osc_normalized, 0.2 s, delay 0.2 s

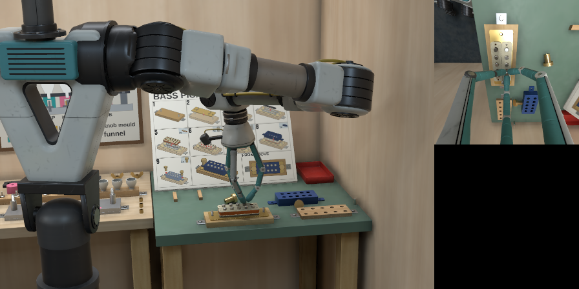R 450 -313 55, 3 -8 -100, 96 -26 5, 4, tips 0 -8 199, 8 4 199, -7 5 199. Base. Camera -1154 -473 653, 95 13 -27, 13 -99 -3

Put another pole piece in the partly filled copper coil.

[0.000, -0.001, -0.002, 0.000, 0.000, 0.000, 0.97, 0.000, 0.000, 0.000, 0.000, 0.000, 0.000, 0.000, 0.000, 0.000, 0.000, 0.000, 0.000]
